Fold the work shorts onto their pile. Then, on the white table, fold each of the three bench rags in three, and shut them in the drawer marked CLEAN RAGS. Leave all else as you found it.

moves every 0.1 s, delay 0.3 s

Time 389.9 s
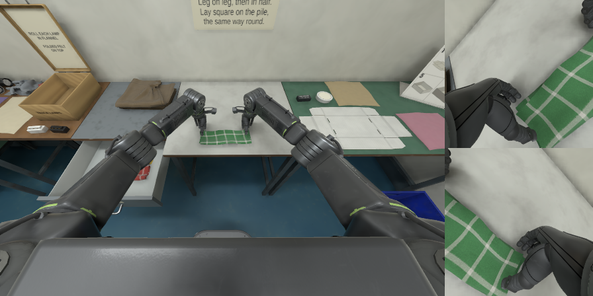C556 R528641373501592460499540592061t512503604i518576606m503577605r490576602l477576591e563582303 L475641373499592460498460408061t513497605i518424606m503423605r490423602l477422591e437583303 E500556

R498497501503501500500 L503497500503499500500e499495502
R497497501 L504498500503499500500e500495502
R496497501503500500500 L504498500503499500500
R496497501503500500500 L504498500503500500500
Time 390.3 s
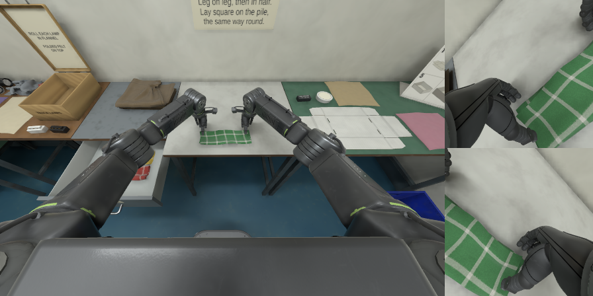C556 R527640374500593463500537593062t512502604i518576606m503577605r490576602l477578591e564582303 L476640373499593463499463407062t513498605i518424606m503423605r490423602l477422591e436582303 E500556

hold
hold
L501499499
hold
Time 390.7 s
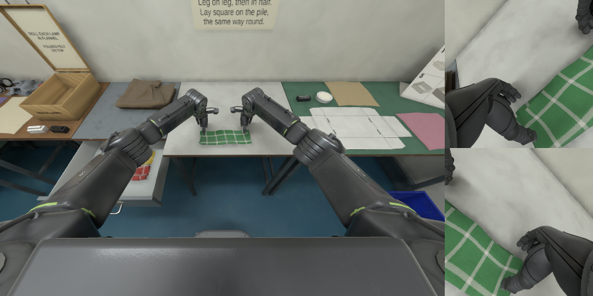C556 R526640375500594465501535594062t512502604i518576606m503577605r490576602l477578591e564582303 L477640374500594466499466406062t513498605i518424606m503423605r490423602l477422591e435581304 E500556

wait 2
R499503498501500501500 L503503498
R498507497 L505506497501499500500
R497509496502500501500 L506508496
R497508495 L506507495502499500500
